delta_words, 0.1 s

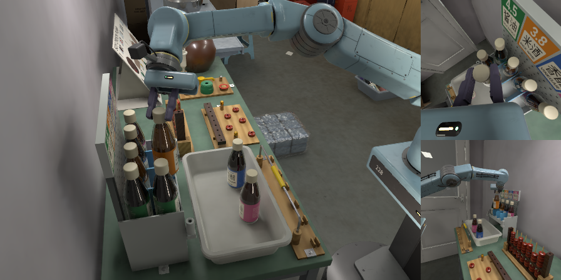R -121 362 564, -17 60 -78, -98 0 21, 27. Base. Camera 726, -1 61 79, 100 2 0

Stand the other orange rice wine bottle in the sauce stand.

R left 3 down 1 tipaway 0 close 10
